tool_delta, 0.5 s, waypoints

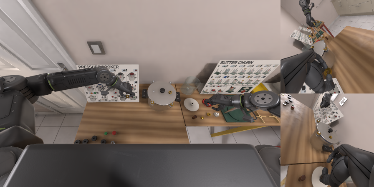R 393 491 215, 0 100 0, -76 0 65, 8, tips 15 25 91, 14 54 92, 5 36 62, -8 33 55, -18 33 50. L -79 503 291, 0 100 -2, -100 0 3, 9, tips 14 -25 90, 15 -55 91, 5 -38 53, -9 -35 47, -18 -35 43. Base. Head 0 58. Camera 694, 0 85 53, 100 0 0

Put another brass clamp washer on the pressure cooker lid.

R500500500500500500501t500500500i500500500m500500500r500500499l499500499 L355349501500499478491t501490495i502510495m500500500r500500500l500500500 B500500500
